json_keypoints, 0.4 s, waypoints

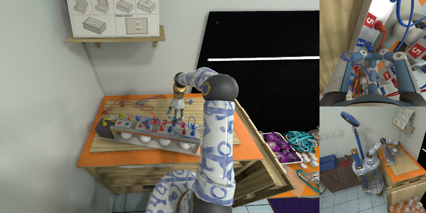R 501 30 977, -35 11 -93, -89 26 37, 0, tips 0 -4 134, 6 4 135, -7 4 135. Base. Head -3 46. Camera 20 147 1597, 70 -4 -72, -5 -100 0
{"arm": {"points": [543.5, 17.7, 1088.8, 510.2, 27.7, 973.5, 492.4, 33.0, 980.9], "thumb": [0.0, -4.3, 134.1], "index": [6.4, 4.5, 134.9], "middle": [-7.1, 4.1, 135.2]}, "base": [0.0, 0.0, 0.000], "head": [-0.052, 0.800]}

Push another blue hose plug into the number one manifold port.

{"arm": {"points": [540.1, 19.2, 1069.3, 506.7, 29.3, 954.0, 488.8, 34.5, 961.4], "thumb": [0.0, 5.1, 126.7], "index": [-6.7, -4.2, 124.4], "middle": [6.6, -3.5, 124.0]}, "base": [0.1, 0.0, -0.001], "head": [-0.052, 0.801]}
